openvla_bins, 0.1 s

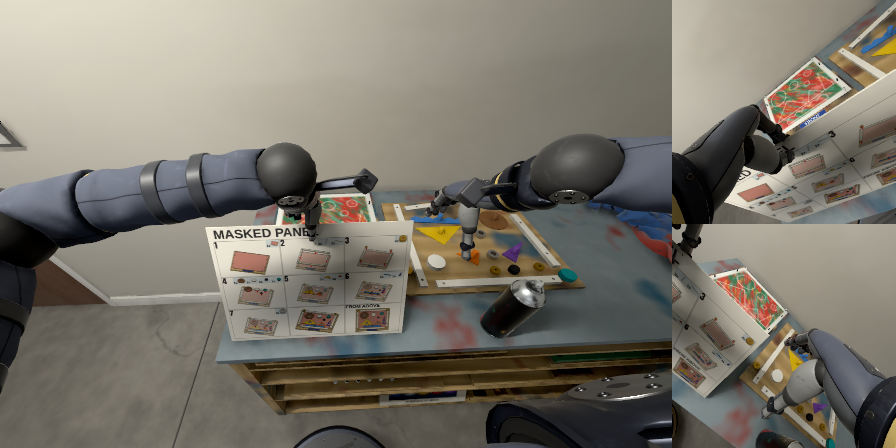R 215 13 469, 0 72 70, -25 -68 69, 96, tips 15 -12 123, 21 106 124, 4 106 125, -13 107 122, -28 104 102. L -49 14 505, 1 74 67, 5 67 -74, 0, tips 15 -34 124, 23 -49 125, 6 -48 123, -10 -42 56, -22 -42 51. Base. Head -15 44. Camera 1497, 0 -72 -70

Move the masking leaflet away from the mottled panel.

128 128 128 128 128 128 255 128 128 128 128 128 128 128 128 128 128 128 128 128 128 128 128 131 118 130 128 128 0 128 128 128 128 127 128 128 127 128 127 127 128 128 128 128 128 128 128 128 128
